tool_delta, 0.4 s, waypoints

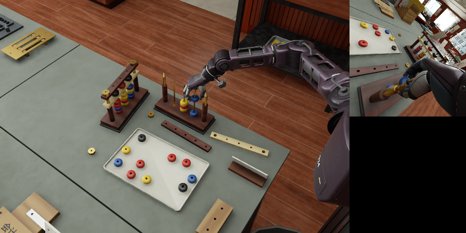R 71 927 915, 0 100 0, -100 0 0, 28, tips 12 18 105, 20 58 106, 5 60 106, -8 35 50, -18 34 45. Base. Camera 1061, -1 75 66, 100 1 0

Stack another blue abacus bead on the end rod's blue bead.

R500500518500500501510t500495500i500506500m500505500r500500501l500500501 B500500500
